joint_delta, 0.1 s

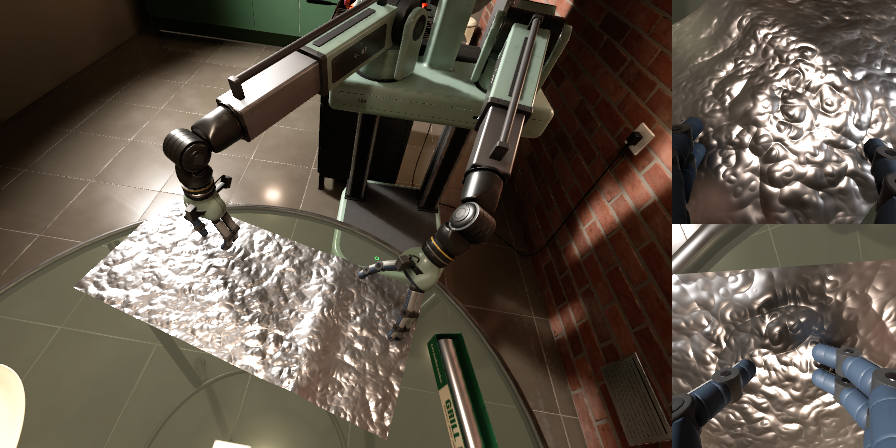R joints 32 81 186 -1 -80 -108, 555 -493 18, 0 -2 -100, 25 97 -2, 46, tips 0 -32 145, 12 31 147, -12 31 147. L joints -15 74 136 35 -47 26, 652 -101 17, 36 -54 -76, -86 -51 -5, 126, tips 0 76 145, 12 -74 147, -12 -75 146. Torso joints 568. Camera 975 -194 625, -65 -3 -76, -14 99 8

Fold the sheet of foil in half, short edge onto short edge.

R512491472495506544501t500500500i500502501m500501500 L507502517523464432500t500497501m500500500
